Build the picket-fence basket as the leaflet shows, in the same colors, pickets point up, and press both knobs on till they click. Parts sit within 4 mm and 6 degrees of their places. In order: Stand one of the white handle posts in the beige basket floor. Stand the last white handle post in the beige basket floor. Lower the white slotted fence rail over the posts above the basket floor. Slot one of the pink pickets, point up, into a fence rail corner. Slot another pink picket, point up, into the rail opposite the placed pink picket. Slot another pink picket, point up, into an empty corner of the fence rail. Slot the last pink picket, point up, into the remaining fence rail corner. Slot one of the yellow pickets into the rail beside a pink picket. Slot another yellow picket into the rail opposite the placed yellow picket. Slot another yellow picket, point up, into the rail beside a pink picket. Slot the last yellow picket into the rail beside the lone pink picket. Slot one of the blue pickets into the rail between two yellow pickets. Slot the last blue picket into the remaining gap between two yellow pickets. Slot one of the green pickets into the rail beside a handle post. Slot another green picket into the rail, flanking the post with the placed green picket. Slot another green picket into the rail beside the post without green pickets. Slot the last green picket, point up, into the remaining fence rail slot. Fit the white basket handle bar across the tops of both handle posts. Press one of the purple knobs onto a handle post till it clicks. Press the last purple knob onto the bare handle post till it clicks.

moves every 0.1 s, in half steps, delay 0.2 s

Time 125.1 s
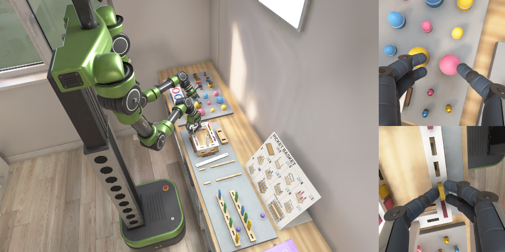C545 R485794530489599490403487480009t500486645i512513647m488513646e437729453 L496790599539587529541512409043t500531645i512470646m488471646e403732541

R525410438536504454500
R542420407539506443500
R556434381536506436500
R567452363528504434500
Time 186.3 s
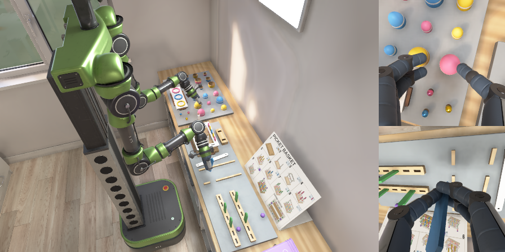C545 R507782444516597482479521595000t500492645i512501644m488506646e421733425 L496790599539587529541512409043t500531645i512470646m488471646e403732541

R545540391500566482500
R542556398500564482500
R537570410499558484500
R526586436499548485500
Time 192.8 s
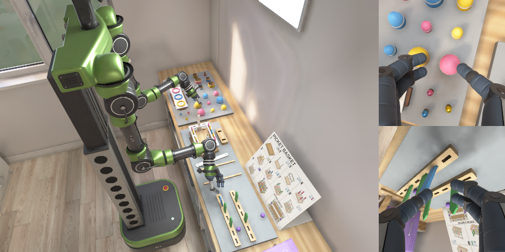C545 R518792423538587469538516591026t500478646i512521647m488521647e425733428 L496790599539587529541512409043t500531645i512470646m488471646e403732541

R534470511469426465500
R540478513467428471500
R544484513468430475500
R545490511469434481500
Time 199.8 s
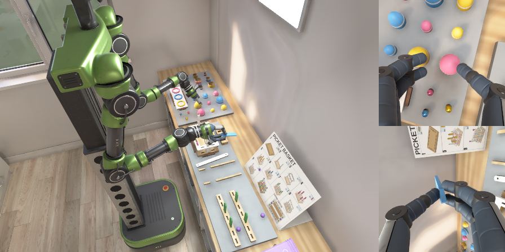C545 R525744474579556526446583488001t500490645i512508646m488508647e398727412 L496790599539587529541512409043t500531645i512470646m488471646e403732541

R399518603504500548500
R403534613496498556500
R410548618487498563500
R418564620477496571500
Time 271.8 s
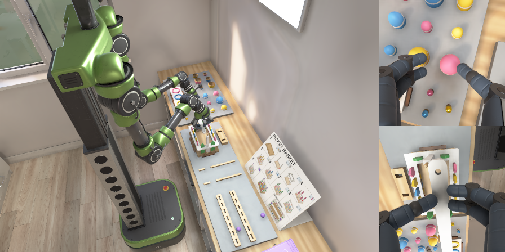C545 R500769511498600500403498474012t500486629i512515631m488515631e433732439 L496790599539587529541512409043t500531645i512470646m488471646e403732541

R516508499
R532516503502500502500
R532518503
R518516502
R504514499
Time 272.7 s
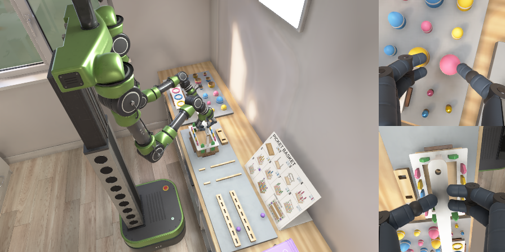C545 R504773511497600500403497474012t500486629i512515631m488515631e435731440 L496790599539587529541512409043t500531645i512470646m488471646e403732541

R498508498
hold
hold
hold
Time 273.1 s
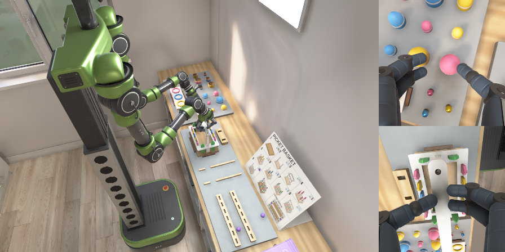C545 R504774511497600500403497474012t500486629i512515631m488515631e435731440 L496790599539587529541512409043t500531645i512470646m488471646e403732541

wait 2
R498504498
R500510498
R498516498
R498516498
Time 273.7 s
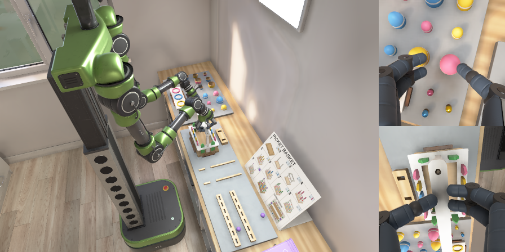C545 R504775511497600500403497474012t500486629i512515631m488515631e435731440 L496790599539587529541512409043t500531645i512470646m488471646e403732541

hold
hold
hold
hold
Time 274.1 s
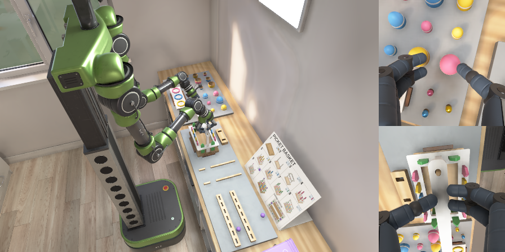C545 R504777511497600500403497474012t500486629i512515631m488515631e435731440 L496790599539587529541512409043t500531645i512470646m488471646e403732541

R498500500t500507496i500495497m500494497
R498502500t500499500i500499500m500499500
Rt500498500i500502500m500502500
R498502498t500497500i500503500m500503500
R498500498t500496500i500505500m500505500
R498496498t500491501i500508500m500508500
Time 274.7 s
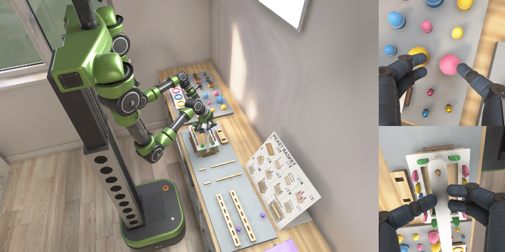C545 R504778511497600500403497474013t500485628i512515631m488515631e435731440 L496790599539587529541512409043t500531645i512470646m488471646e403732541

R498476498t500488501i500509500m500509500
R500456498t500491501
R500444498t500496501
R498448498t500499500
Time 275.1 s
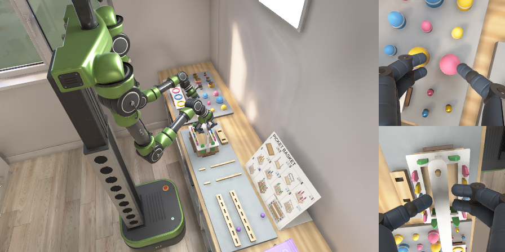C545 R504777511497600500403497474028t500477629i512522631m488522631e435731440 L496790599539587529541512409043t500531645i512470646m488471646e403732541

R498464498
hold
hold
hold
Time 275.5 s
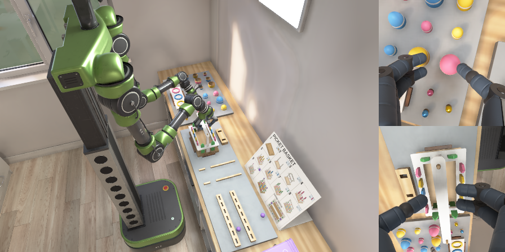C545 R504769511497600500403497474036t500473630i512526631m488526631e436731441 L496790599539587529541512409043t500531645i512470646m488471646e403732541

hold
Rt500498503i500502502m500502502
Rt500488511i500512510m500512510
Rt500471517i500529516m500529516
Rt500460513i500536514m500536514
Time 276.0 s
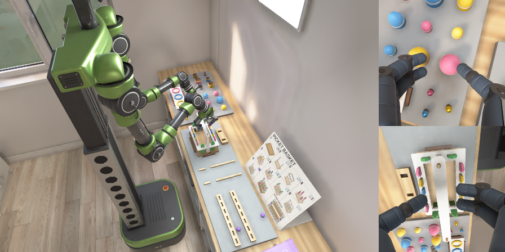C545 R504768511497600500403497474043t500469633i512529634m488529634e436731441 L496790599539587529541512409043t500531645i512470646m488471646e403732541

Rt500466506i500531507m500531507
Ri500518501
Rt500491499i500511499m500511499
hold
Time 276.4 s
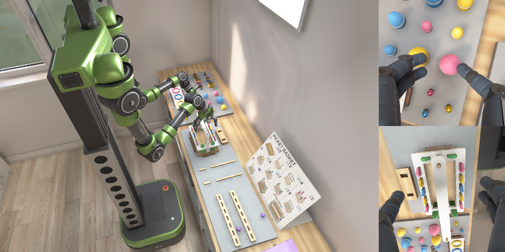C545 R504768511497600500403497474119t500430647i512566648m488566648e436731441 L496790599539587529541512409043t500531645i512470646m488471646e403732541

Rm500504499
R505498487500502498500t500508499i500492499m500492499
R515496468503508496500t500512500i500488500m500488500
R531494441505516495500i500490499m500489499
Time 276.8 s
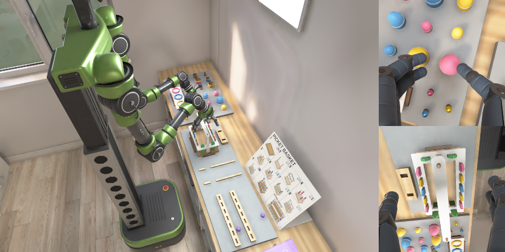C545 R505768511497600500403497474126t500426646i512572647m488572647e436731441 L496790599539587529541512409043t500531645i512470646m488471646e403732541

R546490418508524491500t500511499i500490499m500489499
R560488398510530490500t500511500i500490500m500489500
R571484384511536486500t500511500i500489500m500488500
R576482373509538486500t500512500i500488500m500487500
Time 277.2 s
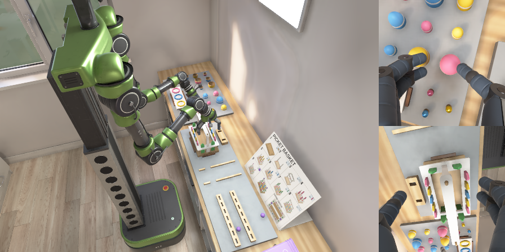C545 R510767502500600504401501484101t500440646i512559647m488558646e434732437 L496790599539587529541512409043t500531645i512470646m488471646e403732541

R578480369510540484500t500511500i500489500m500488500
R578482369508540483500t500511500i500488500m500488500
R580488370508540483500t500511500i500488500m500488500
R578496369505540485500t500511500i500488500m500488500
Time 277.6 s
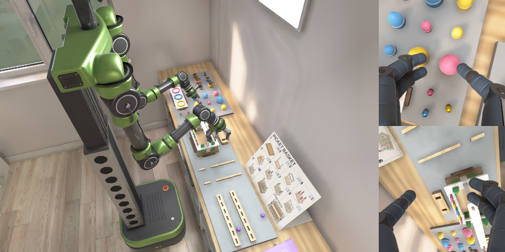C545 R523764481510599509401509506074t500454646i512545647m488543647e431732432 L496790599539587529541512409043t500531645i512470646m488471646e403732541

R578504369503538486500t500512500i500488500m500489500
R576514369500538490500t500510500i500495500m500495500
R576524371500536492500t500506500i500495500m500495500
R576534371499536494500t500503499
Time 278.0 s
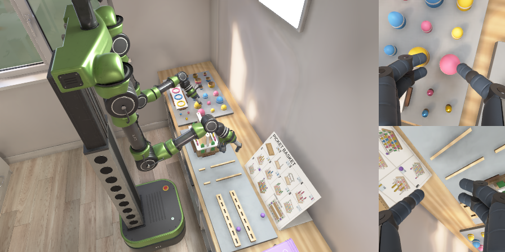C545 R537764460520598509406516528047t500467646i512532647m488530647e430733430 L496790599539587529541512409043t500531645i512470646m488471646e403732541

R574542372498534498500t500509497i500491498m500492498
R571548374498532500500t500504499i500497499m500498499
R569554375497530504500t500499500i500499500m500501500
R567560377499528506500m500503501
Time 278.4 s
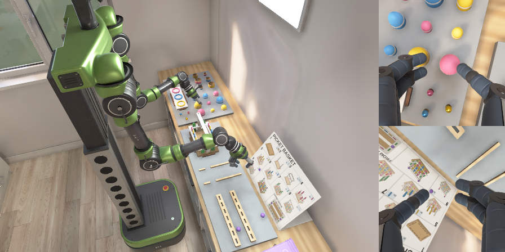C545 R550770438523597505414518547034t500475644i512526646m488525646e436732430 L496790599539587529541512409043t500531645i512470646m488471646e403732541

R567562377498526508500t500497501
R566564379500524510500
R565566383499522514500
R561564392500520518500
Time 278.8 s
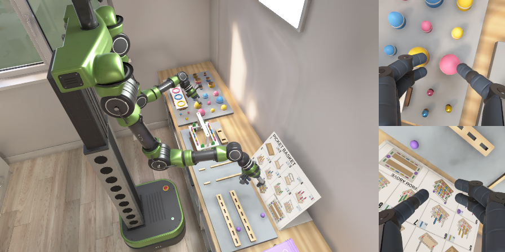C545 R563781415519598501423515562038t500472645i512527646m488527646e452729427 L496790599539587529541512409043t500531645i512470646m488471646e403732541

R552560407501518523500
R539556429501512523500
R524556456503508523500
R510556480502504519500
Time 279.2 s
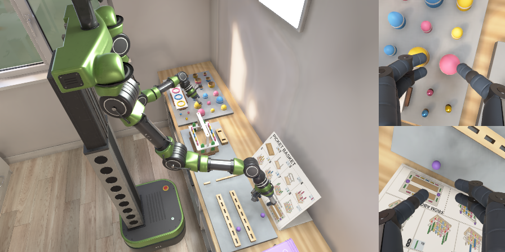C545 R571791399509600500428506569038t500472645i512527647m488527646e467723423 L496790599539587529541512409043t500531645i512470646m488471646e403732541

R501552494
R498540500
R496522501
hold
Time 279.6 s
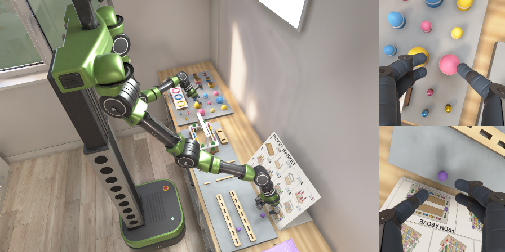C545 R574801395499600502430498571038t500472645i512527647m488527646e481714419 L496790599539587529541513409043t500531645i512470646m488471646e403732540

hold
hold
hold
hold
hold
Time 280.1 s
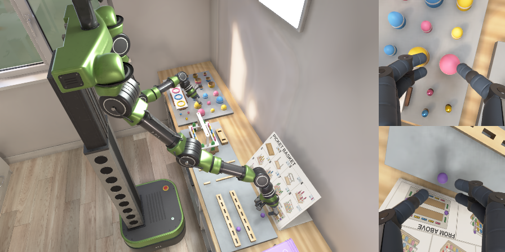C545 R574803395499600501430498571038t500472645i512527647m488527646e483712419 L496790599539587529541513409043t500531645i512470646m488471646e403732540

R496496501
hold
hold
R498498502
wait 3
R498502500 L498504500
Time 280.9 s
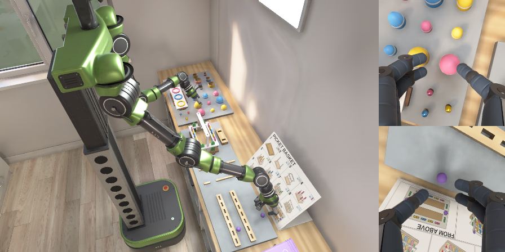C545 R573803396499600501430498571038t500472645i512527647m488527646e483713419 L496790599539587529541513409043t500531645i512470646m488471646e403732540

R498516500e504514499 L498516500e502518502
R498532500e504532499 L498534500e502536502
R496546499e502550500 L498546500e502550502
R498544500e502550500 L498546500e502550502
R498534502e502536500 L498534502e502538502
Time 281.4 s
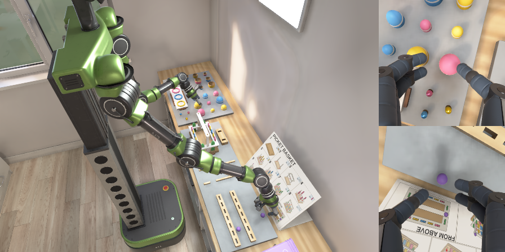C545 R573807395499600501430498571038t500472645i512527647m488527646e483717419 L496794599539587529541512409043t500531645i512470646m488471646e403737540

hold
hold
L498500500
hold
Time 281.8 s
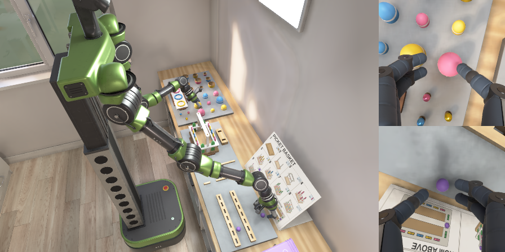C545 R574812396499600501430498571038t500472645i512527647m488527646e483722419 L496799599539587529541513409043t500531645i512470646m488471646e403742540

hold
R498498500
Rt500503500i500497500m500497500
R496506497t500505500i500495500m500495500
R495516495500498500500
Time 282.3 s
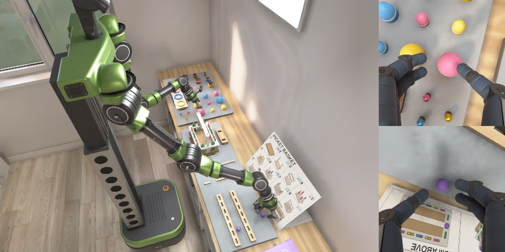C545 R573812396499600501430498571038t500472645i512527647m488527646e483722419 L496799599539587529541513409043t500531645i512470646m488471646e403741540

R495524495t500505500i500495500m500495500
R496524497t500505500i500495500m500495500
R498516500t500505500i500495500
Rt500505500i500495500m500495500
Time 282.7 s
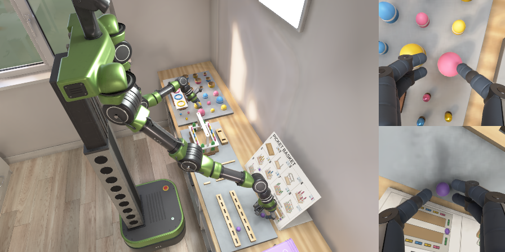C545 R573816395499600501429498570025t500478645i512521647m488521646e485720418 L496799599539587529541513409043t500531645i512470646m488471646e403741540

Rt500505500i500495500m500495500
Rt500505500i500495500
Rt500505500i500495500m500495500
Rt500501500i500499500m500499500
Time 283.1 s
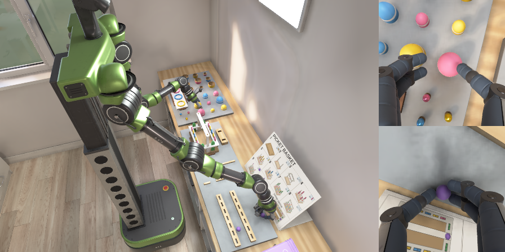C545 R573817395499600501429498570016t500483645i512516647m488517647e486719418 L496799599539587529541513409043t500531645i512470646m488471646e403741540

Rt500511496i500492497m500491497
Rt500522488i500484492m500483492
Rt500530482i500477488m500475488
Rt500527484i500480490m500475488
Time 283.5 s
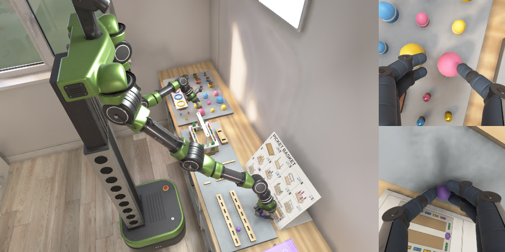C545 R573817395499600501429498570012t500485645i512513646m488516647e486719418 L496799599539587529541513409043t500531645i512470646m488471646e403741540

Rm500472486
Rt500525486
hold
hold
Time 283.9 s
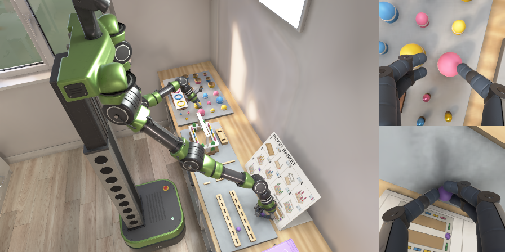C545 R573817395499600501429498570008t500488643i512511645m488517647e486719418 L496799599539587529541513409043t500531645i512470646m488471646e403741540

R498474500
R498450500498500498500
R495436503497498485500
R491436506494496472500
R485436515488494459500
R480428527484490450500
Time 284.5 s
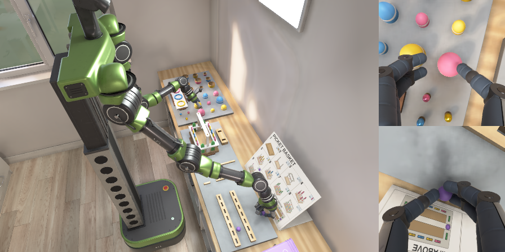C545 R574811395501600501429500570008t500488643i512511645m488517647e481724419 L496799599539587529541513409043t500531645i512470646m488471646e403741540

R469418551481482443500
R456408573481474437500
R444406601479464436500
R435406617481456437500t500524487i500482492m500471485
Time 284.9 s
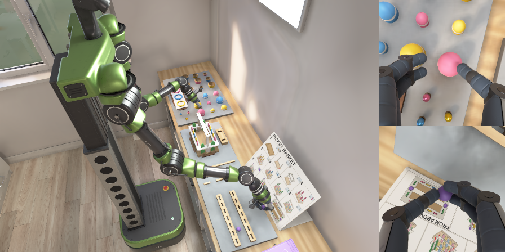C545 R571797400531595493428528564008t500488643i512511645m488517647e452738425 L496799599539587529541513409043t500531645i512470646m488471646e403741540

R432414631481446443500
R429422634484442450500
R434436629486440460500
R438446620489442467500
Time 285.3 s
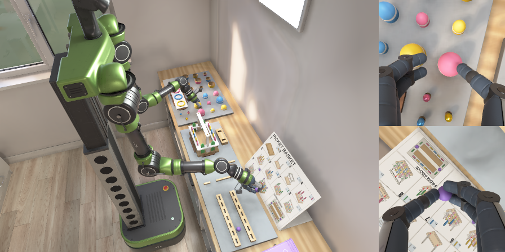C545 R563783416560580493430556544008t500488643i512511645m488517647e431742428 L496799599539587529541512409043t500531645i512470646m488471646e403741541

R444452613489444473500
R441456614490442478500
R441458618489438483500
R435460623488434487500
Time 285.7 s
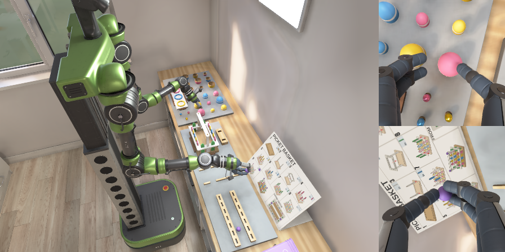C545 R553773437575565509434573516008t500488643i512511645m488517647e414741427 L496799599539587529541513409043t500531645i512470646m488471646e403741541

R435462627486430491500
R429466636482426496500m500470484
R425466642477422501500
R422470649472420506500
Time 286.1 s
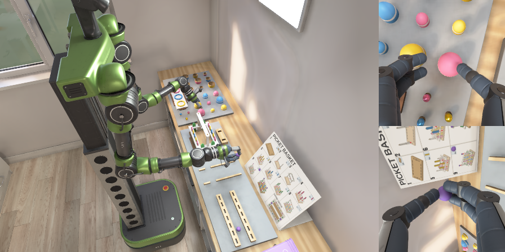C545 R542765461572560535441579484008t500488643i512511645m488517647e406740425 L496799599539587529541512409043t500531645i512470646m488471646e403741541

R419474651467420510500
R419478653463422513500
R419480653458424514500
R421482653452430514500
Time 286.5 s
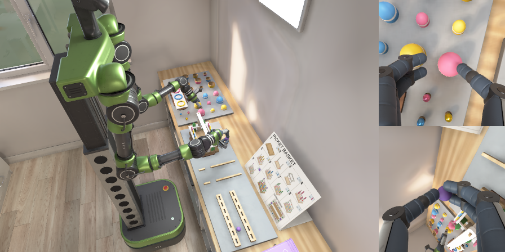C545 R530760483554568551452574452008t500488643i512511645m488516647e409740423 L496799599539587529541513409043t500531645i512470646m488471646e403741541

R419486655450434516500
R418490657445442517500
R416492658443450517500
R416494658439460518500
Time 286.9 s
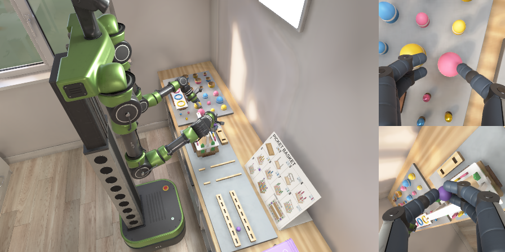C545 R517758508527584547474554420008t500488643i512511645m488516647e424742427 L496799599539587529541513409043t500531645i512470646m488471646e403741541

R419496655439468518500
R426502640439476518500
R437510618446484515500
R458524575459492512500t500523488i500482492m500469483
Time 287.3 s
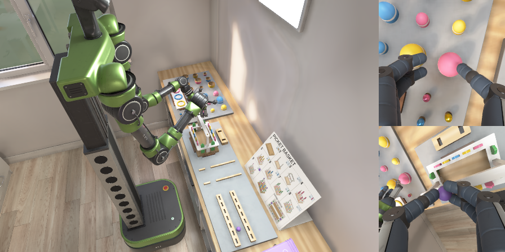C545 R503758534509598520494521402008t500488643i512511645m488516647e442739446 L496799599538587529541513409043t500531645i512470646m488471646e403741541

R476534536474496509500
R490530508487498505500
hold
R498504498500500500500
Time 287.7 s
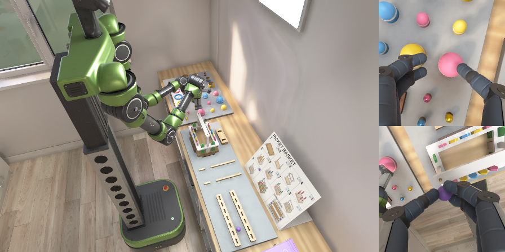C545 R494761550501600493500493400008t500488644i512511645m488516647e450730466 L496800599539588529541512409043t500531645i512470646m488471646e403741540

hold
hold
hold
hold
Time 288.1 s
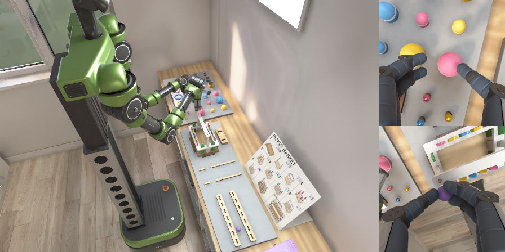C545 R494764550500600491500491400008t500488644i512510645m488516646e450730467 L496799599539587529541512409043t500531645i512470646m488471646e403741540

R499498496
R501498494
hold
hold
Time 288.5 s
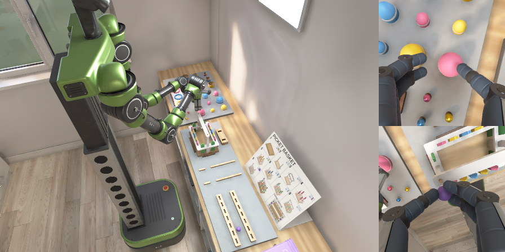C545 R494764550500600491500491400008t500488644i512510645m488516646e450730467 L496800599539587529541512409043t500531645i512470646m488471646e403741541

hold
R500504500
R502508502
R502522502
R500532502
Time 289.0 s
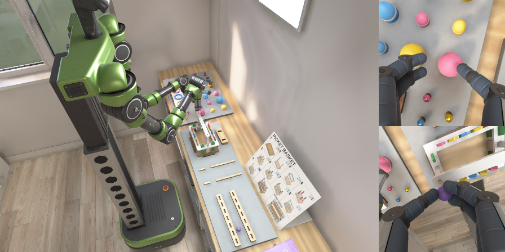C545 R494764550500600491500491400008t500488644i512510645m488516646e450730467 L496800599539587529541512409043t500531645i512470646m488471646e403741541

R498536500
R498532498
R498524498
R498518498
